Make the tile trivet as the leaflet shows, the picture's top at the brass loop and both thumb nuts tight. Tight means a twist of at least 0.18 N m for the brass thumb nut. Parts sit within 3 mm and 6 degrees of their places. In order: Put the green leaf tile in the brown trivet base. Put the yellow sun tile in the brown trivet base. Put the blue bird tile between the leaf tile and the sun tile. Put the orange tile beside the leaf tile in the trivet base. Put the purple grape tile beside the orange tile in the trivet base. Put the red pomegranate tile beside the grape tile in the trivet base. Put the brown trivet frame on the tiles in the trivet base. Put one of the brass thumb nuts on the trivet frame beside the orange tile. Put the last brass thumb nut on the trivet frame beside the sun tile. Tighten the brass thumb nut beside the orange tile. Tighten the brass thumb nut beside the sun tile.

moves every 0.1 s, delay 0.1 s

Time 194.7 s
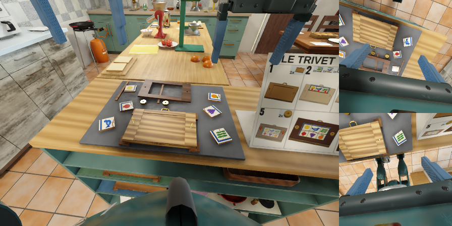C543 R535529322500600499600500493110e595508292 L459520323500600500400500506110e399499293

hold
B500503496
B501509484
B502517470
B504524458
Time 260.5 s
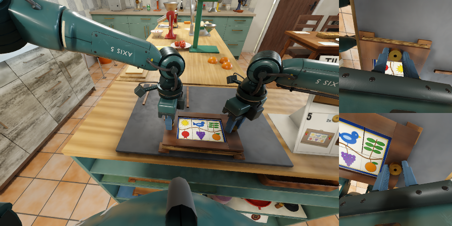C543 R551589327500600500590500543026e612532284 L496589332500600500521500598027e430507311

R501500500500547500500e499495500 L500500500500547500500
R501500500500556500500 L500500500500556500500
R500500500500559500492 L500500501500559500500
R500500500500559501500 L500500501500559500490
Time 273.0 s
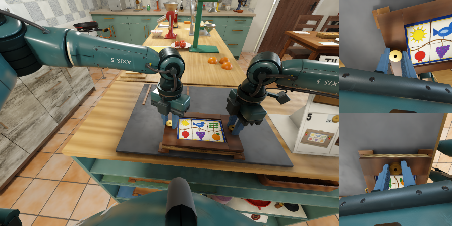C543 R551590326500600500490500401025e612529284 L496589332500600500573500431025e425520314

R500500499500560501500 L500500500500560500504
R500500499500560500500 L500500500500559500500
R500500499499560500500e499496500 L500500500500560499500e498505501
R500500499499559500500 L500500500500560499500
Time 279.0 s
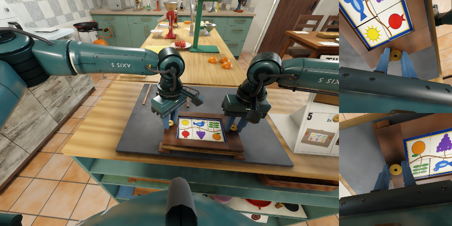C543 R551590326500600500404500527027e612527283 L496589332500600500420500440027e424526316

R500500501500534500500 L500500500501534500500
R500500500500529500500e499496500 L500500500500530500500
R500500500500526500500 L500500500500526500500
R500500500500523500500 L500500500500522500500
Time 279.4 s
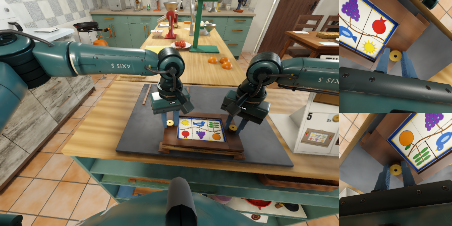C543 R550590326500600500422500563025e612526284 L496589332499600500403500477026e424526316

R501500500500514500500 L500500500500514500500
hold
hold
R500500500500509500500 L500500500500509500490
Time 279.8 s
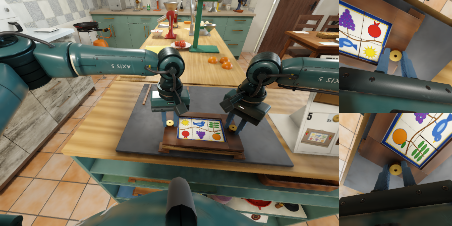C543 R550590326500600500434500575026e612526284 L496589332500600500400500493025e424527316

R500500500500518500500 L500500500500516500500
R500500500500523500500 L500500500500516500500
R501500500500525500500 L500500500500512500500
R501500500500523500500e499496500 L500500500500507500500
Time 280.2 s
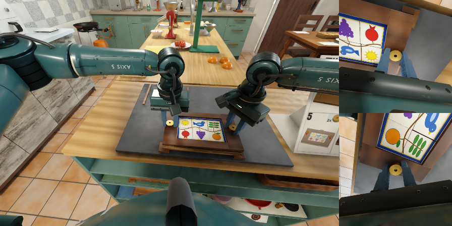C543 R550590326500600500460500592026e612526284 L496589332499600500401499513025e424528316

R501501500499518500500
R500501499499509500500
R500500499500503500500
R500500499500500500490
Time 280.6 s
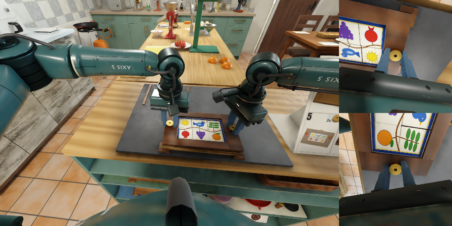C543 R550590326500600500476500597025e611525284 L496589332499600500401499515025e423528316

hold
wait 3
R500500499500487500514 L500500500500489500515
R500500499500473500509 L500500500500474500509
R500500499500459500500 L500500500500460500500
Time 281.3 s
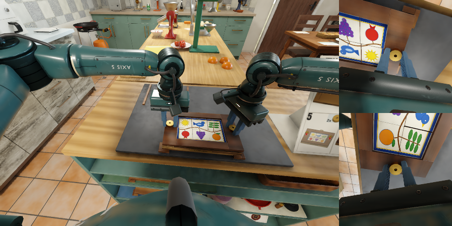C543 R551590326500600500459500591034e612526284 L496589332499600500400499497025e423528316

R500500500500450500500 L501500500500450500500e501493499
R500500500500445500500 L501500500500445500500
R501500500500445500500e500500500 L500500500500445500500
R501500500500445500500 L500500500500445500500
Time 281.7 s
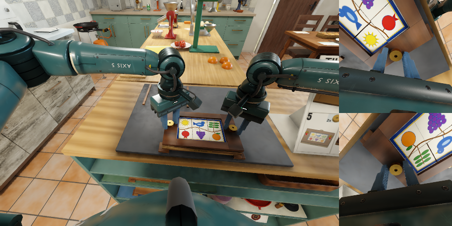C543 R551590326500600500411500545034e612527284 L496589332500600500424500435034e424526316

R500500501501447500500 L500500500500447500500
R500500500500455500500 L500500500500456500500
R500500500500470500483 L500500500500468500484
R500500500500499500500 L500500499500489500500
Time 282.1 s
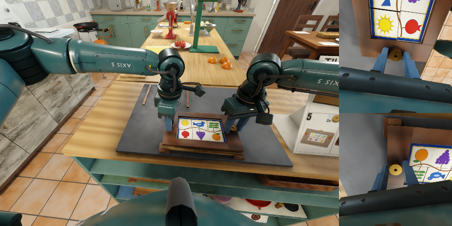C543 R551590326500600500404500472030e612528284 L496590332500600500489500401032e424524315

R500500500500527500500e499496500 L500500499500510500500
R500500500500540500500 L500500500500522500500
R500500500500541500500 L500500500500525500500
R500500500500536500500 L500500500500518500500
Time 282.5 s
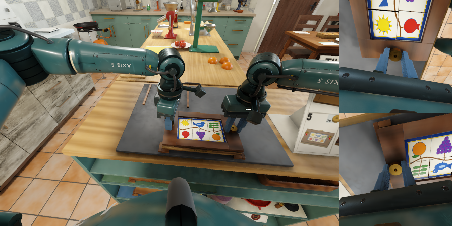C543 R551590326500600500402500520027e612527284 L496590332499600500466500406027e424525315

R500500500500531500500 L500500500500509500500
R500500500500528500500
R500500500500524500500
R500500500500515500500e499496500
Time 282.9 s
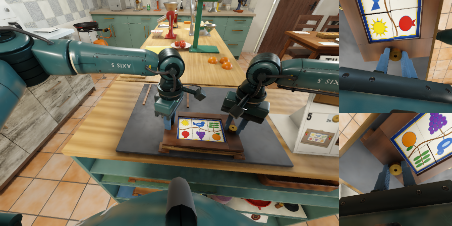C543 R551590326500600500419500558025e612527284 L496590332499600500458500409026e424525316

R500500500500506500500
R500500500500502500500
hold
R501500500500501500490
hold
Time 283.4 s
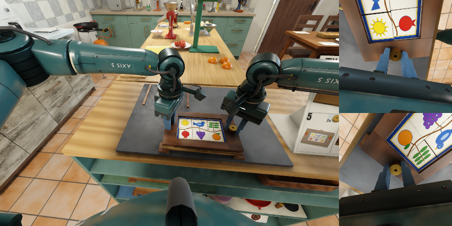C543 R551590326500600500422500563024e612526284 L496589332499600500458500409026e424525316

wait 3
R500500500500508500500 L500500500500508500500e502498500
R500500500500517500500 L500500500500517500500
R500500500500523500500 L501500500500523500500
R500500500500525500500 L500500500500525500490
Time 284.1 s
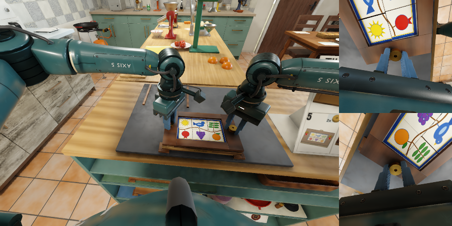C543 R550590326500600500436500577024e612526284 L496589332499600500440500420025e424525316

R501500500500518500500 L500500500500519500500
R501500500500509500500 L500500500500512500500
hold
hold
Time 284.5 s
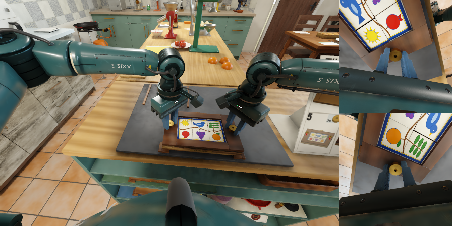C543 R550590326500600500449500586026e612526284 L496589332499600500426500433026e424526316

R500500500500501500515 L500500500500501500514
R500500500500501500510 L500500500500501500510
R500500500
hold
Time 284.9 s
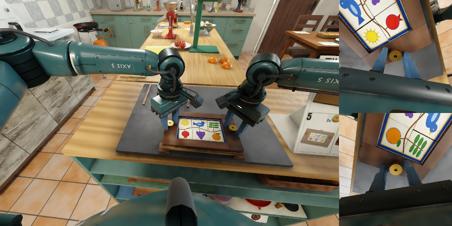C543 R551590326500600500450500587035e612526284 L496589332499600500426500433036e424526316

R500499500 L500499500
R500493500 L500493500
R501486499 L500486499
R503480496 L497481497
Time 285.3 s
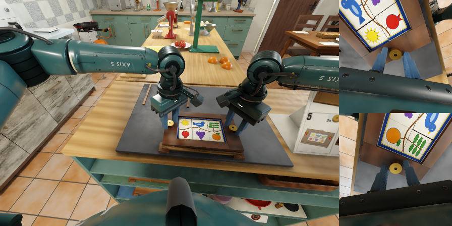C543 R551587326500600500450500587035e612525283 L496587332499600500426500433036e424525315

R505477490500500500515 L493477492500500500514
R510477482 L486477484
R515477474 L481477477
R519472470 L477471474e476483487
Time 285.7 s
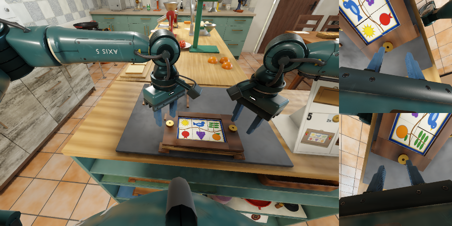C543 R555577319500600501450500587050e617522276 L491577325500600501426500433050e417520312

R519466470e516492469 L477465473e475479484
R515467475 L481466478
R509473484 L488473485
R505483493 L494483494
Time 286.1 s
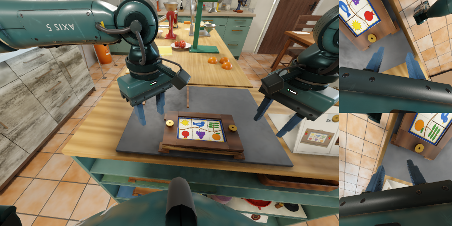C543 R561565309500600501450499587050e622520267 L483564317500600501426501433050e410513308

R502492498 L498492499
L500497500
hold
R500500500
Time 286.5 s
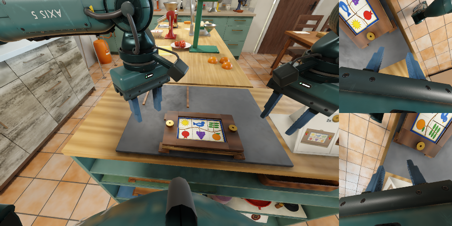C543 R562561308500600500450500587050e622519265 L482561316500600500426500433050e408511306

hold
hold
hold
hold
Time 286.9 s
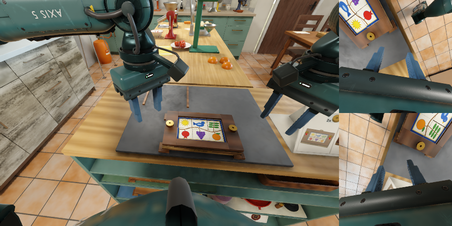C543 R562561308500600500450500587050e622519265 L482561316500600500426500433050e408511306

hold
hold
hold
hold
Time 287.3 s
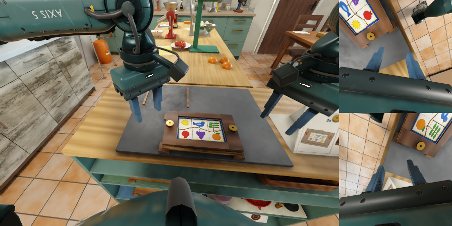C543 R562561308500600500450500587050e622519265 L482561316500600500426500433050e408511306

done
